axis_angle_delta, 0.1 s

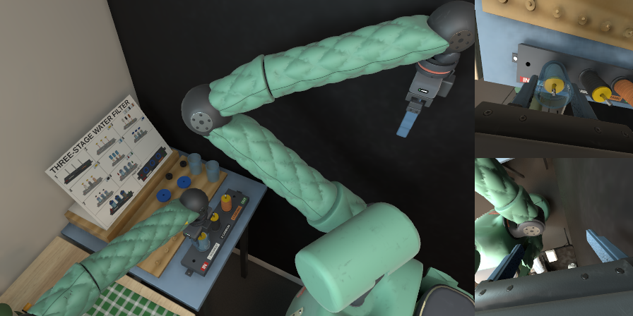R 103 -364 1523, 0 0 -100, 0 -100 0, 110. L 539 -80 989, 0 0 -100, 6 -100 0, 55. Base. Camera 133 316 2059, 34 -54 -77, -86 -51 -2

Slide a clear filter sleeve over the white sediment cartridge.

right position: 0.0 0.0 0.0; rotation: -0.19 -0.98 -0.07 0.1
left position: 0.0 0.0 -1.6; rotation: -0.13 -0.95 -0.27 0.1; gripper: 5.2
base: 0.0 0.0 0.0
